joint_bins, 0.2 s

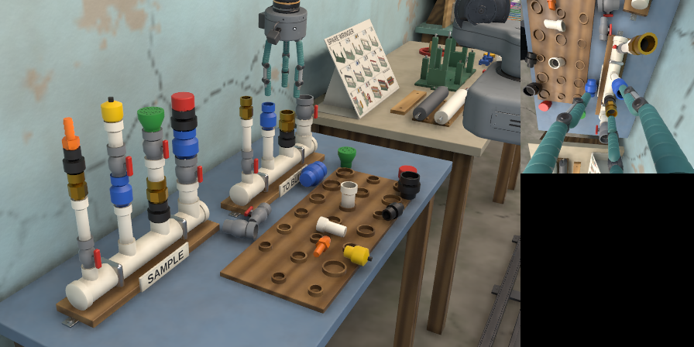R joints 30 -39 44 85 -22 56 36, 637 -27 1053, 6 -8 -100, 60 80 -2, 67. Torso joints 909. Base. Camera -55 1245 1504, 46 -78 -43, -86 -51 0

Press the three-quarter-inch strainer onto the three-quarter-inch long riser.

114 154 147 86 132 164 99 133 128 128 128 128
